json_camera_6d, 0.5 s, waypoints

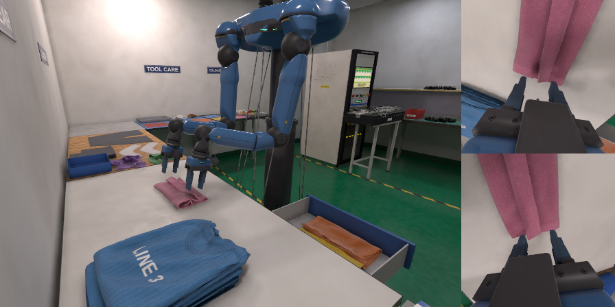R -305 84 1167, -18 97 14, -75 -5 -66, 48. L -152 137 984, -18 97 14, 75 5 66, 48. Base. Camera 1278, -1 -96 -29
{"right": {"position": [-0.305, 0.084, 1.167], "rotation": [0.637, 0.228, -0.737, -0.749, -0.045, -0.661], "gripper": 0.048}, "left": {"position": [-0.152, 0.137, 0.984], "rotation": [-0.634, -0.227, 0.739, 0.751, 0.046, 0.659], "gripper": 0.048}, "base": [0.000, 0.000, 0.000]}

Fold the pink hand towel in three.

{"right": {"position": [-0.319, 0.091, 1.151], "rotation": [0.637, 0.225, -0.737, -0.767, 0.089, -0.635], "gripper": 0.030}, "left": {"position": [-0.173, 0.142, 0.977], "rotation": [-0.628, -0.225, 0.745, 0.775, -0.085, 0.627], "gripper": 0.030}, "base": [0.000, 0.000, -0.001]}
